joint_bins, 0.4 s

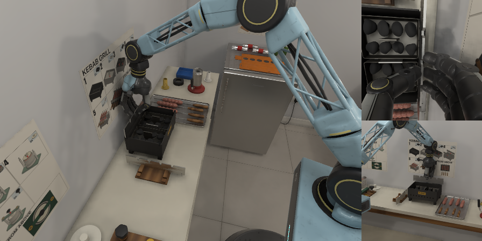R joints 19 45 14 80 -3 52 -20, 857 -105 1028, 9 11 -99, 97 23 12, 0, tips 0 -11 176, 30 10 178, 0 10 178, -30 9 177. Torso joints 555. Base. Camera 350 505 1658, 31 -68 -66, -89 -45 4

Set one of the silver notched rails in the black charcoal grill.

127 132 127 130 128 122 129 0 128 128 128 128 128 128 128 128 128 128 128 128 128 128 128 128
